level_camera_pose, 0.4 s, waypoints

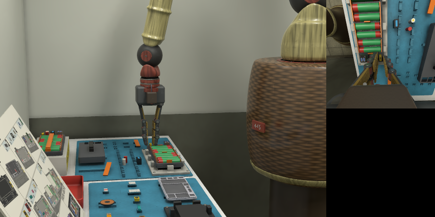R -42 394 1553, 0 100 0, -99 0 -16, 16. Base. Camera 1270, 0 18 98, 100 0 0
R490598638500600500401500484016 B500500500

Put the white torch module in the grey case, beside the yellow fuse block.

R490597638500600500401500484012
